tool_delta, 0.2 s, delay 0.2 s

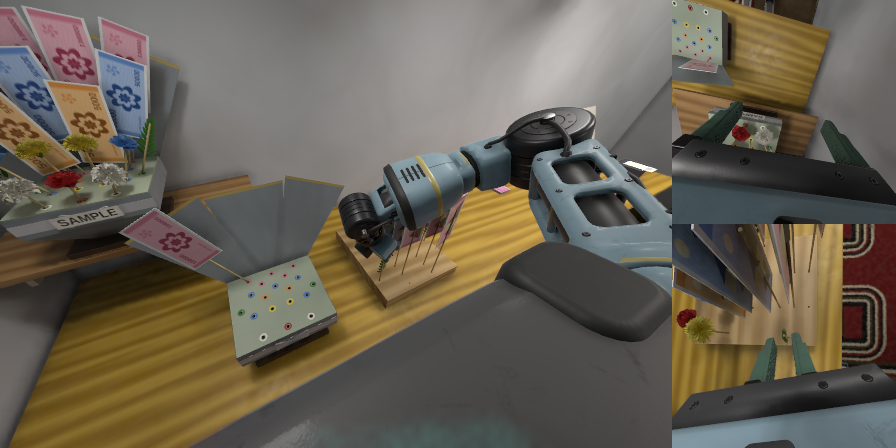R 125 459 405, 39 87 31, 63 0 -78, 22. L -535 78 200, 0 100 0, -90 -1 -43, 110. Base. Head -26 41. Camera 650, 0 66 75, 100 0 0

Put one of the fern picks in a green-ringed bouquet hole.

R500500534500500500500 L500500501 B500500500 E500500
